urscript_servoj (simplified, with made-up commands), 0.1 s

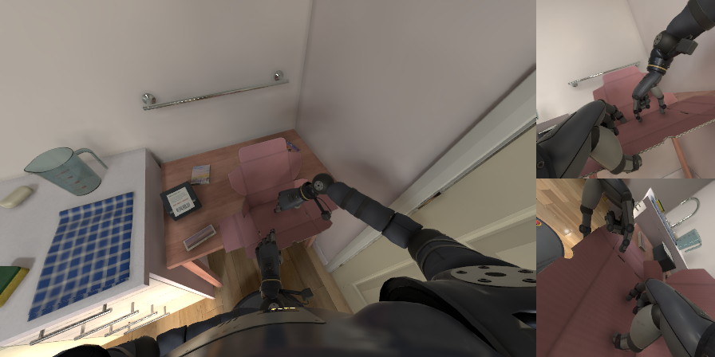R joints 22 39 -44 94 74 -57 -75, 467 -148 16, 26 3 -97, -9 100 0, 41, tips 11 9 124, 13 86 125, 7 44 73, -10 41 64, -21 40 58. L joints 4 12 -84 92 -79 -74 116, 339 -80 35, 68 -29 -67, -72 -15 -67, 41, tips 15 -7 124, 15 -83 125, 6 -44 75, -10 -40 66, -21 -39 60. Torso joints 786. Base. Head -10 52. Camera 120 -12 691, 61 -11 -79, -17 -98 0
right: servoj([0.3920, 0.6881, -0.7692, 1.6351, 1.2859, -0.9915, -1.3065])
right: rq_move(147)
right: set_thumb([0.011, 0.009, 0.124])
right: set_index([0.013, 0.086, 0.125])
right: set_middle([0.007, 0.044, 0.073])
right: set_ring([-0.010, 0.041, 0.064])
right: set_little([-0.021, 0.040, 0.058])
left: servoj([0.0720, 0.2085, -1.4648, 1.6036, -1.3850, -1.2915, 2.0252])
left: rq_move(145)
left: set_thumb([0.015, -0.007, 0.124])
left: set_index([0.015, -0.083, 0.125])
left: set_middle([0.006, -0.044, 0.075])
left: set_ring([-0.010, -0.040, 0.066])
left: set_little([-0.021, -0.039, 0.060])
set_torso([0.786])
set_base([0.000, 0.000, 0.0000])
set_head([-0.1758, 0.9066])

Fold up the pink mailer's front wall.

right: servoj([0.3889, 0.6745, -0.7764, 1.5933, 1.2924, -0.9870, -1.3339])
right: rq_move(135)
right: set_thumb([0.015, 0.006, 0.124])
right: set_index([0.015, 0.088, 0.125])
right: set_middle([0.007, 0.044, 0.072])
right: set_ring([-0.010, 0.040, 0.064])
left: servoj([0.0955, 0.2340, -1.4065, 1.7461, -1.2431, -1.2556, 1.8915])
left: rq_move(181)
left: set_thumb([0.015, -0.012, 0.125])
set_base([0.000, 0.000, 0.0003])
